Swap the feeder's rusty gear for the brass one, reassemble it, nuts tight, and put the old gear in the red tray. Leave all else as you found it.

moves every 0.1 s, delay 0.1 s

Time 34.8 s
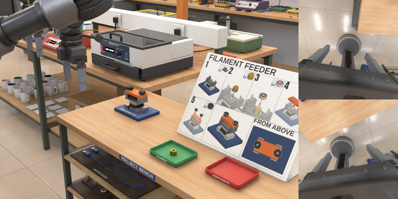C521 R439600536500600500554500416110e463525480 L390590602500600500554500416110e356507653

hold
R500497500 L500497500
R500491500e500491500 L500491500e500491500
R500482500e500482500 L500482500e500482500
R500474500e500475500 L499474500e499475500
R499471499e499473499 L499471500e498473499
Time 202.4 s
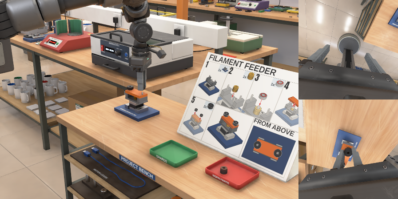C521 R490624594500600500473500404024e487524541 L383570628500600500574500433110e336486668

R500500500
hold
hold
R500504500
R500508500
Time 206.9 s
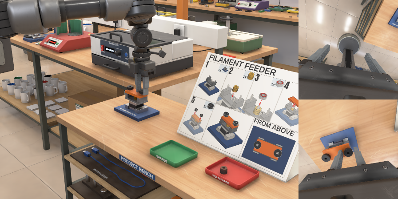C521 R490628595500600500561500421034e489536539 L383570628500600500574500433110e336486668

R499500500500475500500
R500500500500452500500e499490501
R500499500500436500500
R500499500500431500500
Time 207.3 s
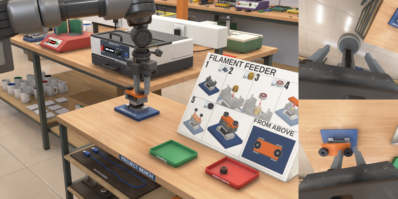C521 R490628595500600500587500450034e489535539 L383570628500600500574500433110e336486668

R499499500500431500500e497486504
R500500500500432500500
R500499500500432500500
R500499500500431500500
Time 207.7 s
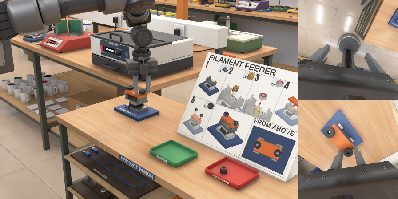C521 R490628595500600500588500547034e488529541 L383570628500600500574500433110e336487667

R500499500500431500500e499495501
R500500500500431500500
R500500500500432500500e500500500
R500500500500432500500e501501498
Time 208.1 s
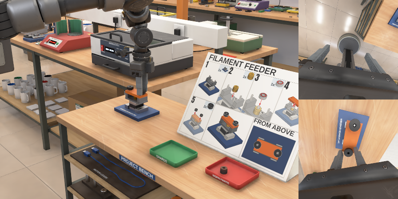C521 R490628595500600500530500596034e487528541 L383570628500600500574500433110e336486667

R500499499500432500500
R500500500500431500500e500499500
R500499500500431500500e500500500
R500500500500432500500e501502498
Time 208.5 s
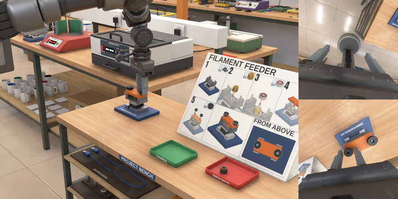C521 R490628595500600500444500583034e487527542 L383570628500600500574500433110e336486668

R500499500501432500500
R499500500501431500500e500500500
R500499500500431500500
R500500500500432500500e501502498
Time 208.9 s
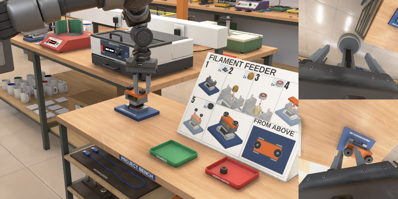C521 R490628595500600500400500509034e487527541 L383570628500600500574500433110e336486667

R500499500500432500500
R500500500500432500500e501503498
R500499500500431499500
R500500500500435500500
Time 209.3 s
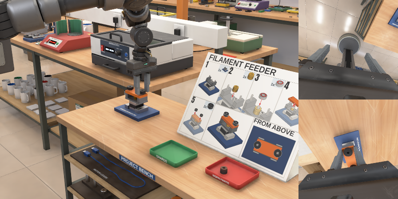C521 R490628595500600500438500421034e487527541 L383570628500600500574500433110e336487667

R500499500500456500500
R500500500500480500500
R499500500
hold
